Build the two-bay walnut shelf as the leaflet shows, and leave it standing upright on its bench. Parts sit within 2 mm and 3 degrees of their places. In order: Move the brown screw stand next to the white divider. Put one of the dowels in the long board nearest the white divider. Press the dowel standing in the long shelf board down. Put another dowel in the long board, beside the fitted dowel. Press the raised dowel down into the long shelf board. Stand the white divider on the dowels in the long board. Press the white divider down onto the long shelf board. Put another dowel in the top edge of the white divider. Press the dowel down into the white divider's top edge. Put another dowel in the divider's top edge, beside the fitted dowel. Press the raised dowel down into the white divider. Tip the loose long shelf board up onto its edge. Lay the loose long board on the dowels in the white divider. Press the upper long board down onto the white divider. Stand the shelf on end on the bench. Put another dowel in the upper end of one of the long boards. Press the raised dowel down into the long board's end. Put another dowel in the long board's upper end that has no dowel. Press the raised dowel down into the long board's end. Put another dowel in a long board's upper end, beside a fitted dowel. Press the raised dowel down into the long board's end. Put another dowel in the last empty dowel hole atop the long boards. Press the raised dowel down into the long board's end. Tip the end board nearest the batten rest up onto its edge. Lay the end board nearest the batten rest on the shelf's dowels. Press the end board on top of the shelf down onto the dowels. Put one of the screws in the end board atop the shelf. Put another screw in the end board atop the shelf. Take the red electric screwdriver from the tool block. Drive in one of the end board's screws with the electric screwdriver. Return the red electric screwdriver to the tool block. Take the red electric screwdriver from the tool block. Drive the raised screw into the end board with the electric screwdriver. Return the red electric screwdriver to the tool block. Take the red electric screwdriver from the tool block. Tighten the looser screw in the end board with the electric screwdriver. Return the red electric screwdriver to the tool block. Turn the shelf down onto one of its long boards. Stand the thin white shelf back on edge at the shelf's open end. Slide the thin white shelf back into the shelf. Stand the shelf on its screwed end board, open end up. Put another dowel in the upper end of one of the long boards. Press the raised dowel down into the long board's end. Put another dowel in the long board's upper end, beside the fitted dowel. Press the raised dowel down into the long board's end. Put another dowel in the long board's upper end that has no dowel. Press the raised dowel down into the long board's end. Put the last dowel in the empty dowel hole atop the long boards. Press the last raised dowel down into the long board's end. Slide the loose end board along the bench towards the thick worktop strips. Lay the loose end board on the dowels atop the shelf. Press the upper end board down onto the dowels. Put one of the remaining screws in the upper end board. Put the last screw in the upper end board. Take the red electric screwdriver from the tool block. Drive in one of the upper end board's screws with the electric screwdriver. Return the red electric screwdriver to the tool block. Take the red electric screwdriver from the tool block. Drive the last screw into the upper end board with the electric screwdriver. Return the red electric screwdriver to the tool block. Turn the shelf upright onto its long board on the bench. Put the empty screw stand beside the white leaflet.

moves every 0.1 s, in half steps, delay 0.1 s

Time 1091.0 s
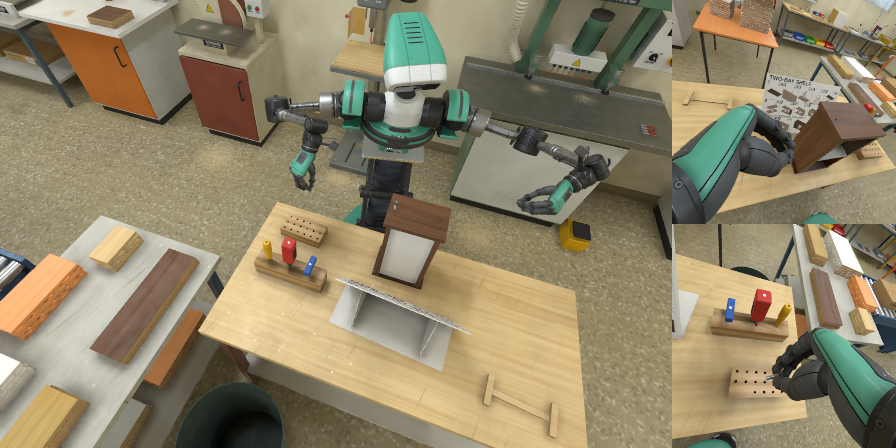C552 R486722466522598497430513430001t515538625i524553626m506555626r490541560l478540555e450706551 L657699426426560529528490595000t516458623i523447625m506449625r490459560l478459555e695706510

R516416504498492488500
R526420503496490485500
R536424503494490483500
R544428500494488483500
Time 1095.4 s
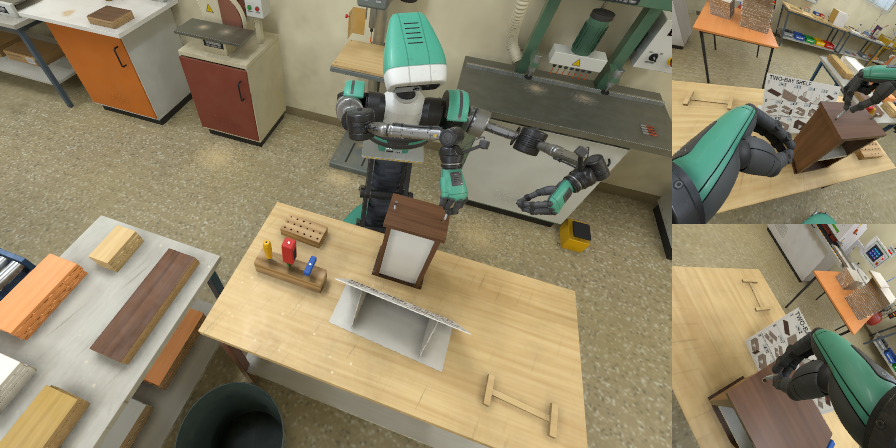C552 R597700420499600505519506402001t515538625i524553626m506555626r490541560l478540555e531678493 L657699426426560529528490595000t516458623i523447625m506449625r490459560l478459555e695706510

hold
hold
R496498501496500497500
R494498501493500495500e468496500
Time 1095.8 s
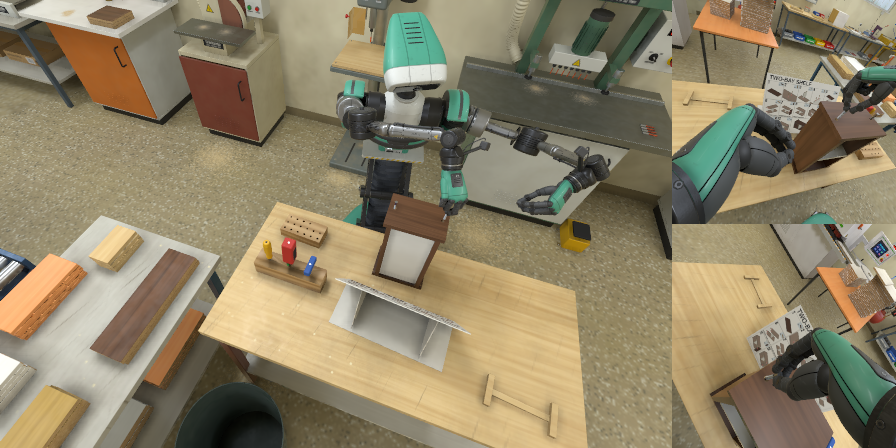C552 R597700420499600506519506402001t515538625i524553626m506555626r490541560l478540555e530678493 L657699426426560529528489595000t516458623i523447625m506449625r490459560l478459555e695706510

R494500501495500495500
hold
hold
hold
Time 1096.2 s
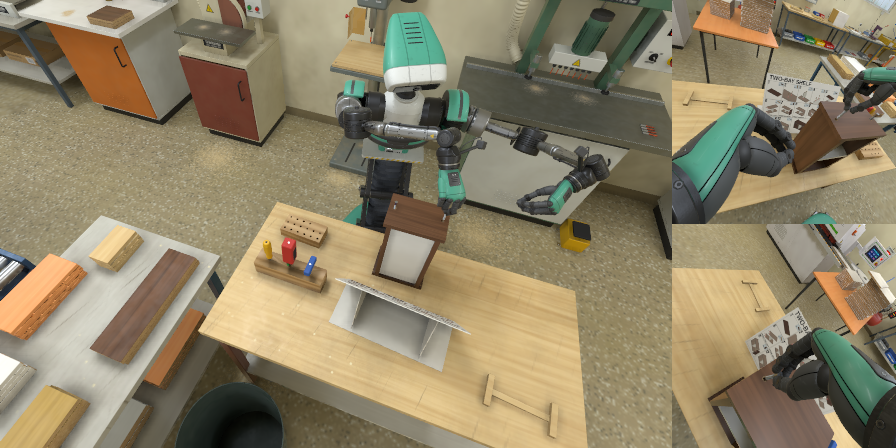C552 R596700420501600503520503402001t515538625i524553626m506555626r490541560l478540555e527677493 L657699426426560529528489595000t516458623i523447625m506449625r490459560l478459555e695706510

hold
hold
R500502498504500503500
R502504498507500505500e523492507
